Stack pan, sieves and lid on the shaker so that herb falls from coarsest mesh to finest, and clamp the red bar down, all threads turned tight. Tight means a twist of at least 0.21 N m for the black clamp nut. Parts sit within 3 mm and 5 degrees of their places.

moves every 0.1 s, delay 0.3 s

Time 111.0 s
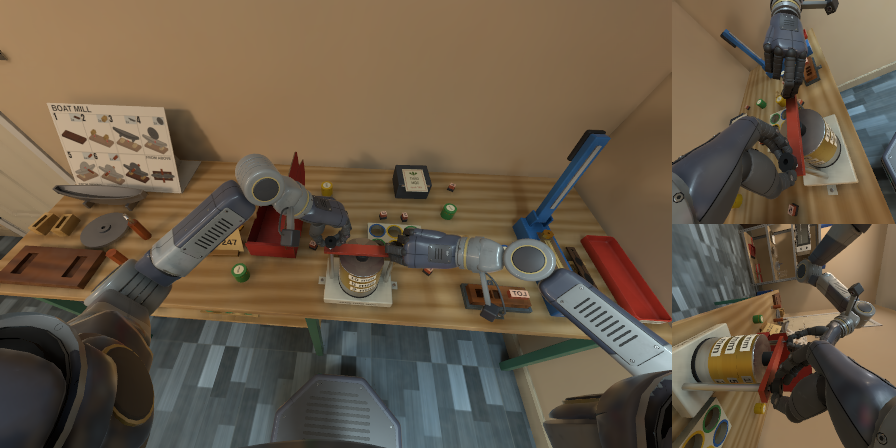C552 R539623326473571566404480483018t515530624i523562626m506562625r490543555l478542551e622591237 L499622332499600500404499473019t514471624i523436625m506438625r490457556l478458551e414605293

Rt502514496i498490497m500493497
Rt499500500i499500500m499500500
Rt499498500i499502500m499502500
Rt500497500i499502500m499503500
Rt500496500i500503499m500504500
Rt500493500i500508499m500509500r500499502l500499501
Rt500493500i500511499m500509500r500496504l500500503
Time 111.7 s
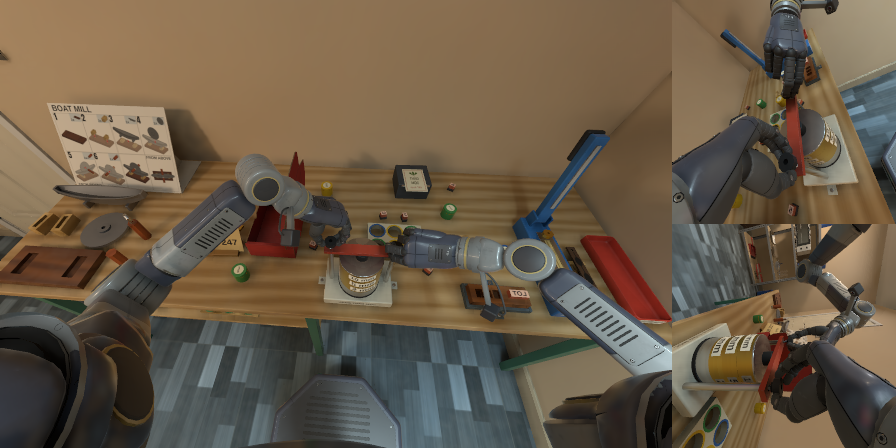C552 R539623326473571566404480483021t515528624i524564626m506563626r490543555l478542551e622591237 L499623332499600500404499473019t514471624i523436625m506438625r490457556l478458551e414605293

Ri500507500r500499505l500499503
Ri500502500r500499503l501498506
Rr500501505
Rl500500503
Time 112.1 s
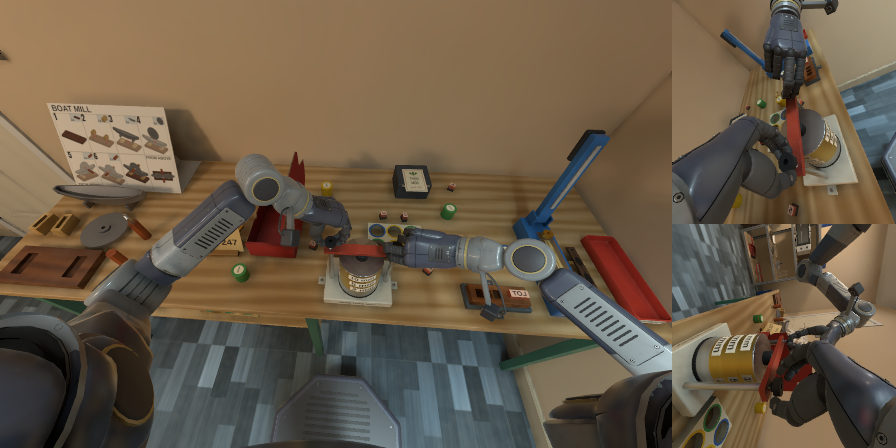C552 R539623326473571566404480483035t515522624i524572625m506572626r490542557l478541552e622591237 L499623332499600500404499473019t514471624i523436625m506438625r490457556l478458551e414605293

Rl500500502 Lt503473490
R500499499r500500502
hold
R500499499498500499500r500499501
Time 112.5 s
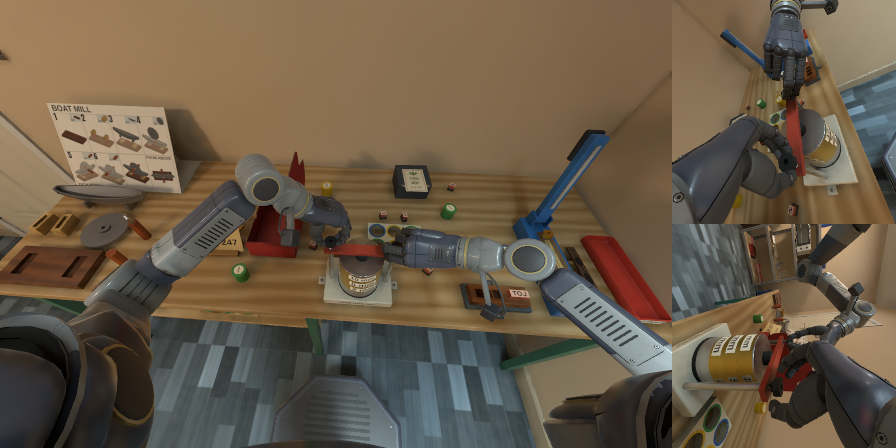C552 R539623326473571566404480483040t515520624i524575625m506574626r490541563l478540558e622591237 L499623332499600500404499473019t514471624i523436625m506438625r490457556l478458551e414605293

R499499499496500498500r500499501
R499499500492500497500
R498499502488500495500
R498498503485500494500
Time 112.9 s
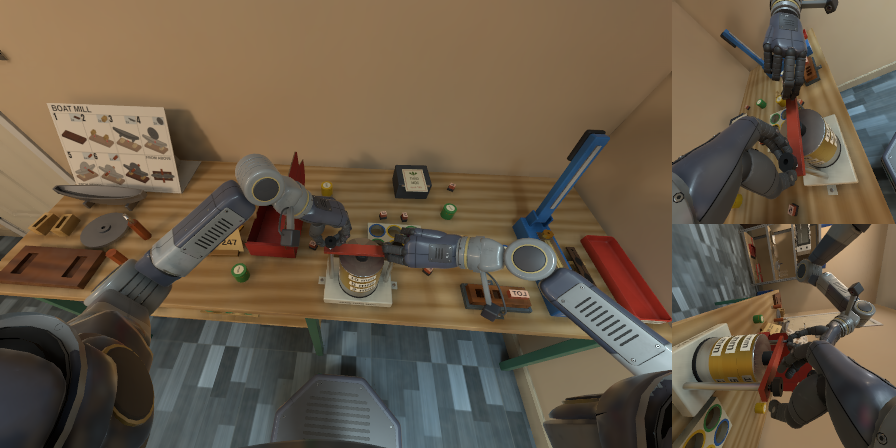C552 R539623326474572565404480483040t515520624i524575625m506574626r490541565l478539559e623591238 L499622332499600500404499473019t515471624i523436625m506438625r490457556l478458551e414605293

R498498502484500493500e504468538
R498498502483500493500
R498499503483500493500
R498499503483500493500
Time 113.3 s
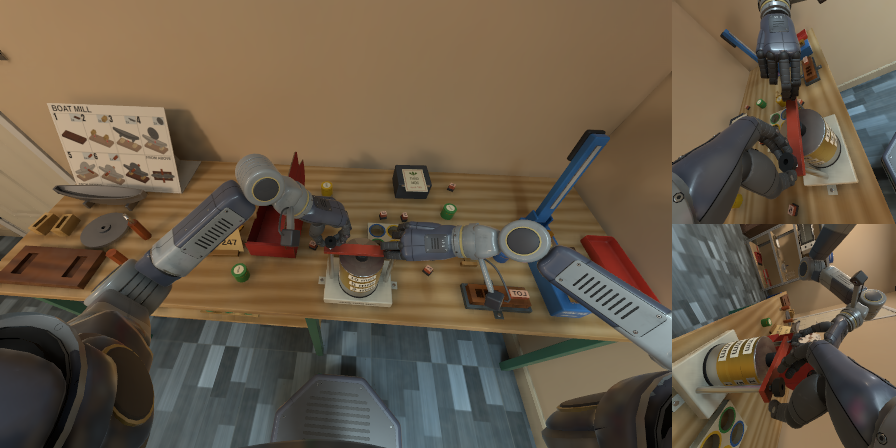C552 R539623327479583552402484486040t515520624i524575625m506574626r490540566l478539559e626582249 L499623332499600500404499473019t515471624i523436625m506438625r490457556l478458551e414605293

R498499502483500493500
R497500502483500493500e488480534
R498501502484500493500
R498500502487500494500
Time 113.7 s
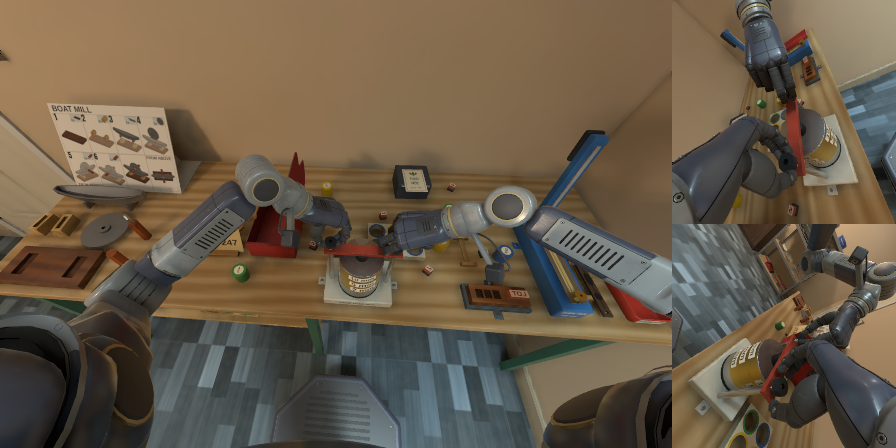C552 R539624327488595528401491489040t515520624i524575625m506574626r490540566l478539559e624570265 L499623331499600500404499473019t515471624i523436625m506438625r490457556l478458551e414605293

R499499502491500496500
R499499500494500498500
hold
R500500499
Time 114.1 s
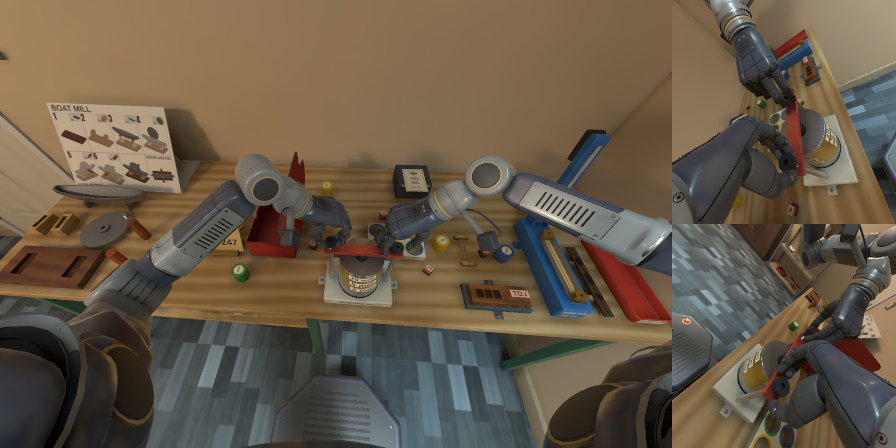C552 R538624328498600505400499490040t515520624i524575625m506574626r490540566l478539559e619563277 L499622331499600500404499473019t515471624i523436625m506438625r490457556l478458551e414605293

hold
hold
hold
Rt500503500i500496500m500495499 L500502499
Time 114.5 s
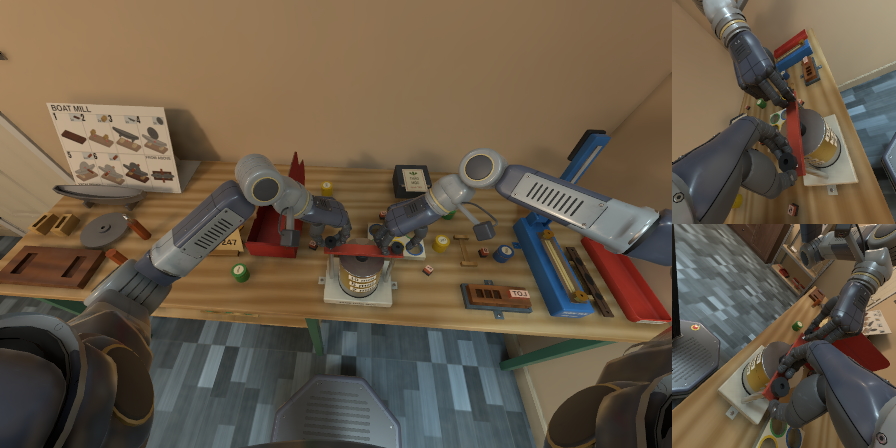C552 R538624328500600500400500490040t515520624i524575625m506574626r490540566l478539559e618563280 L499622331499600500404499473019t515471624i523436625m506438625r490457556l478458551e414605293

Rt500504500i500495500m500494499 L500504499
Ri500495500 L500504499
Rt500503500i500495500m500496500 L500502499
Rt500503500i500495500m500496500
Ri500495500m500496500 L500500499
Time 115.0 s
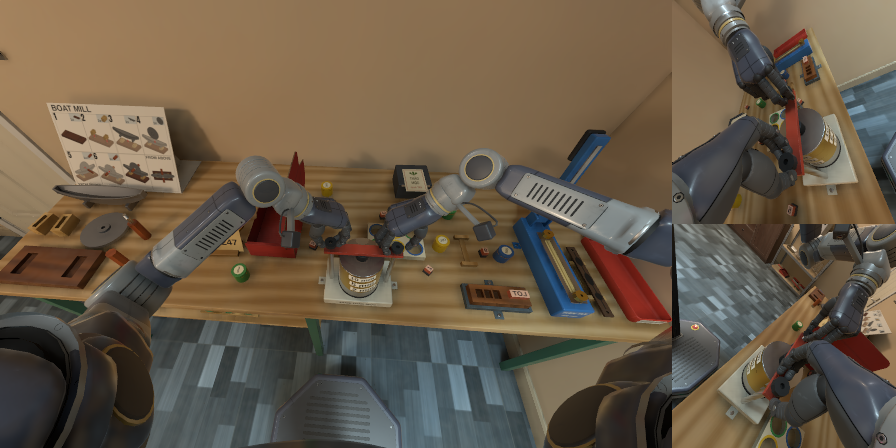C552 R538624328500600500400500490033t515522624i524571625m506570625r490540566l478539559e618563280 L499624331499600500404499473019t515472624i523436625m506438625r490457556l478458551e414605292

R500499499500501500500t500503500i500495500m500496500 L500500499500501500500
R500499499500503500500t500503500i500495500m501496500 L500500499500503500500
R500500499500506500500t500503500i500497500m500501500 L500500499500506500500
R500500499500510500500t500505499i499497499m500498499 L500500499500510500500
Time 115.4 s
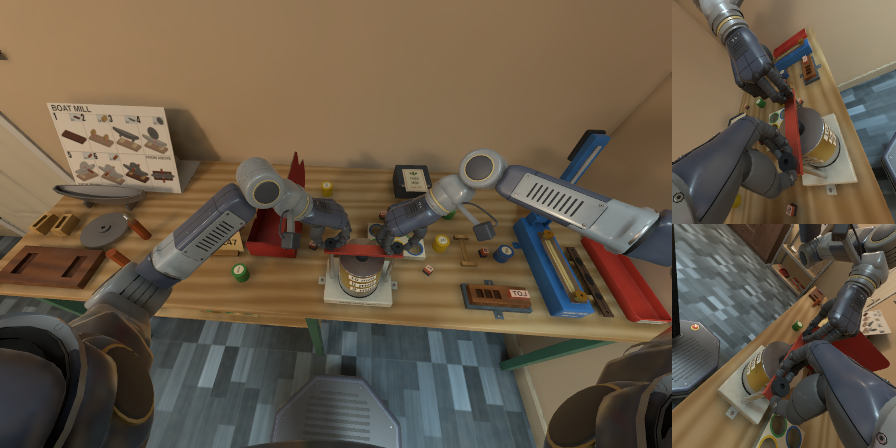C552 R538624328500600500400500490025t515525624i524565625m506565625r490540566l478539559e618563280 L499624331499600500404499473019t515472624i523436625m506438625r490457556l478458551e414606292

R501500499500524499500t502515496i499493497m499492497r500500498l501500498e509486487 L500500499500524500500
R501500500501538499500t503519494i498491496m500489496r500500497 L500500499500538500500
R500500500501538500500t503519495i498490497r500500497l501500497e505461489 L500500499500538500500
R501499499500532501500t502520493i498488496m500488495r500500497 L500500499500532500500
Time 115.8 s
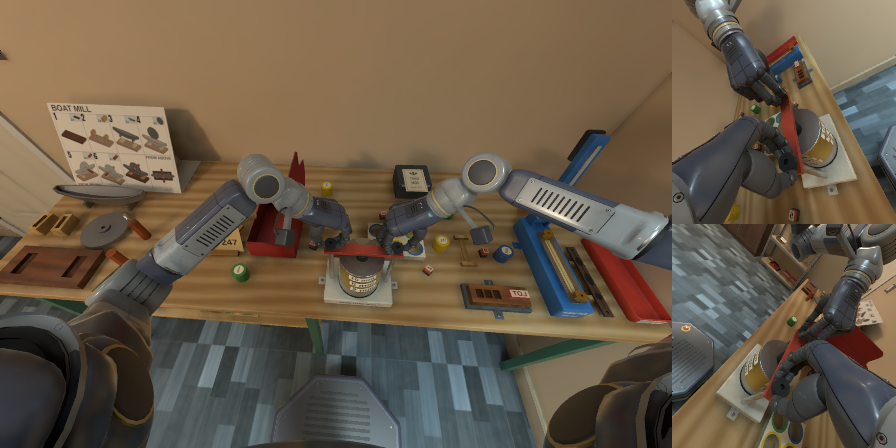C552 R538624328500600499400500504022t514527624i524563626m506565625r490540566l478539559e619562278 L499624331499600500401500486019t515472624i523436625m506438625r490457556l478458551e414605293

R501499499500528500500t502523492i498487496m499487495r500500497l500500498e494468501 L500500499500528500500
R500500499500527500500t502524491i498486495m499486494r500500497l500500498e497488501 L500500499500527500500
R500500498500527500500r500500497l500501498e503513499 L500500499501527500500
R500500498500528500500r500501497l500501498e506538498 L500500499501528500500
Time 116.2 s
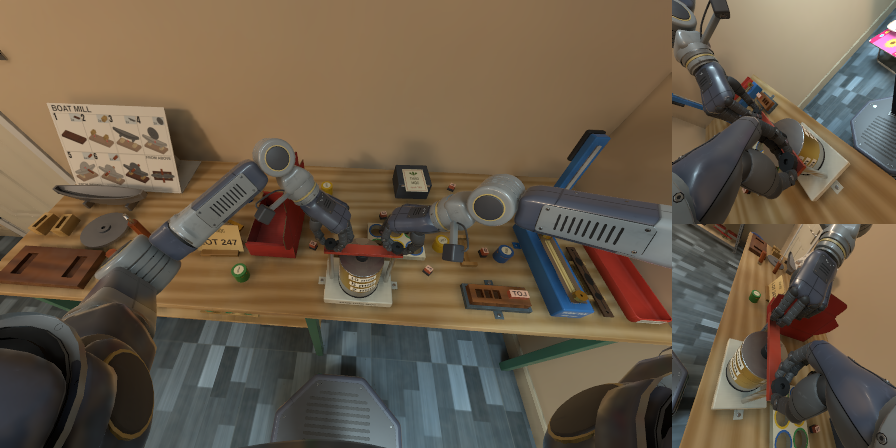C552 R538624328500600500416500554020t516529624i524563625m507564625r490540562l479540556e621547274 L499624331500600500408500538019t515472624i523436625m506438625r490457556l478458551e418598301

R500500499500529500500e503550500 L500500499500528500500e510492509
R500500499500535500500r500501498l500501498e495548509 L500500499500533500500e522480519
R500500499500542499500 L500500499500541501500e525463525
R500499499500534499500 L500500500500534501500e519464520
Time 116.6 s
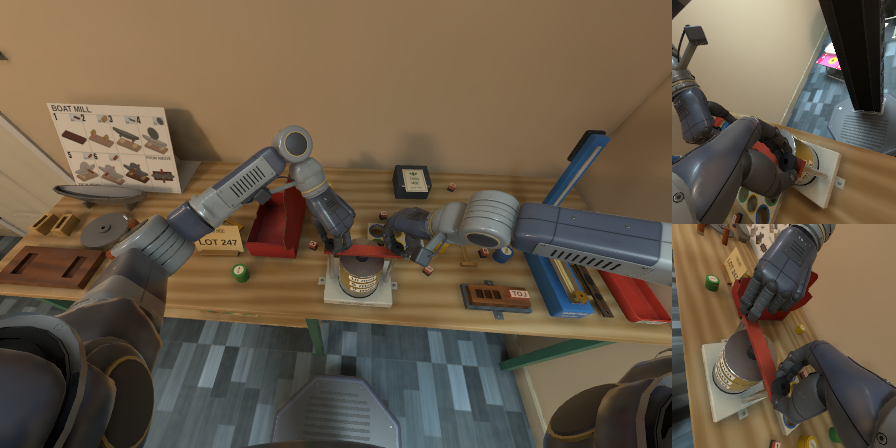C552 R538624328500600500443500582019t515529624i524562625m506564625r490541558l479541553e622551273 L499624331500600501431500572019t516471624i523436625m506438625r490457556l478458551e424593308

R501499499500517500500r499501499l500501499 L499500500500516500500
hold
hold
R500499499500497499500t502517495i498491497m499490496 L499500500501497500500t500481494i498511497m500509497
